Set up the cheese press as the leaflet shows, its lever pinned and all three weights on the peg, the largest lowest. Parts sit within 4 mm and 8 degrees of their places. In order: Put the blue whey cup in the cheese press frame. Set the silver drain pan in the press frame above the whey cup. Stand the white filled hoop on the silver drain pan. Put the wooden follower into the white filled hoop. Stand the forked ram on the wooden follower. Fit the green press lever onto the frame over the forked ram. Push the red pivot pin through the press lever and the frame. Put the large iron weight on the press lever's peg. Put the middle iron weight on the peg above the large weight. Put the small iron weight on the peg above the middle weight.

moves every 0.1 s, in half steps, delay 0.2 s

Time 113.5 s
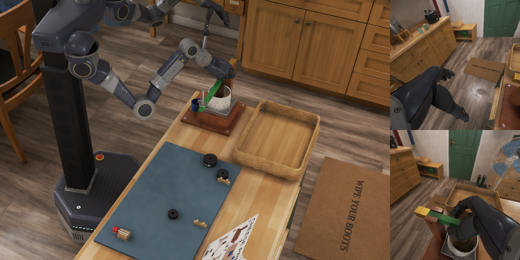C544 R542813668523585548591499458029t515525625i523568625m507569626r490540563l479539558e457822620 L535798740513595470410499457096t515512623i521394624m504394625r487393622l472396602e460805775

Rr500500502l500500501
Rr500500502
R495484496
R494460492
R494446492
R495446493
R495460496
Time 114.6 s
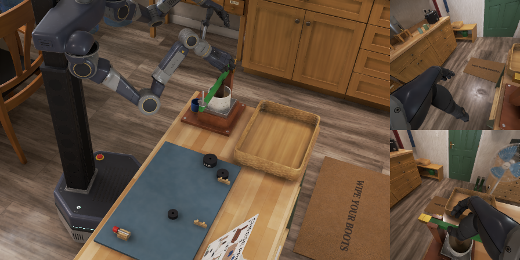C544 R542801667523585548591499458028t515526625i523568625m507569626r490540566l479539559e462816621 L535798740513595470410499457096t515512623i521394624m504394625r487393622l472396602e460805775

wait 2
Rt499499500i500502501m500499499
Rt499491501i499511502m499491494
Rt500478502i497522502m498481478
Rt500470500i496530499m499477461
Rt501472497i495525496m501486460
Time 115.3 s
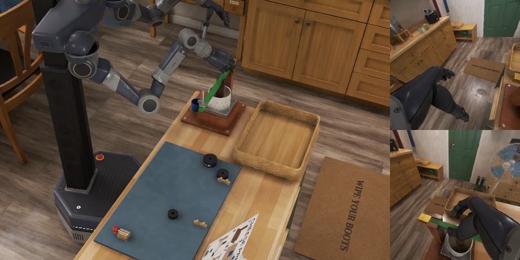C544 R542801666523585548591499458034t515520625i523576627m506562621r490540566l479539559e462816621 L535798740513595470410499457096t515512623i521394624m504394625r487393622l472396602e460805775

Ri494514496m501496474
Rt500492498i496505498m501500489
Rm500500496
hold
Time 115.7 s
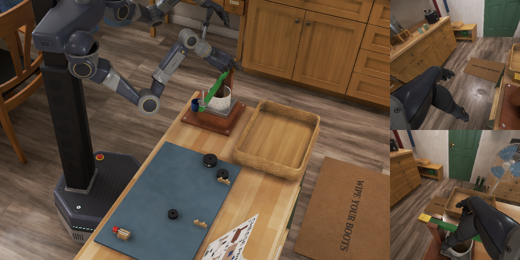C544 R542801666523585548591499458069t515489624i516604625m506544577r490540566l479539559e462816621 L535798740513595470410499457096t515512623i521394624m504394625r487393622l472396602e460805775

R497494482502502499500t500509501i500491501
R495488455502508499500t500513501i500489501
R493482427500514500500t500515501i500488501
R493478405500518500500t500513500i500487500e500498466
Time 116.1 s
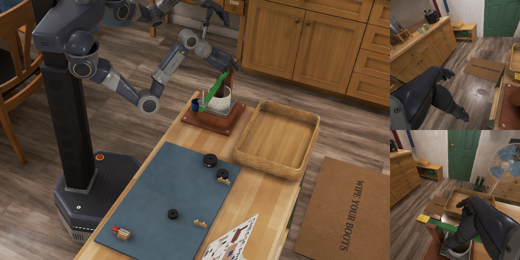C544 R542800664524584548590499457063t515493624i515599625m506544574r490540566l479539559e462816620 L535798740513595470410499457096t515512623i521394624m504394625r487393622l472396602e460805775

R493476395502522499500t500513500i500487500e500498461
R492476394502522499500t500513500i500488500
R490476395501522502500t500507500i500492500
R486474395500522500500t500505500i500495500m500500499
